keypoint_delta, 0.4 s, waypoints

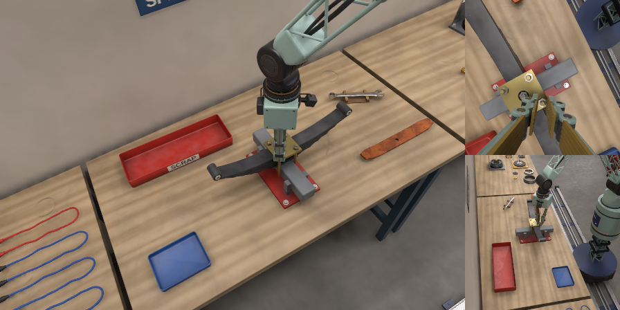R 69 787 606, 0 100 0, -13 0 -99, 17. Base. Camera 960, -7 79 61, 100 9 0

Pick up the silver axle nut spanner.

R501500500501500515496500485 B500500500
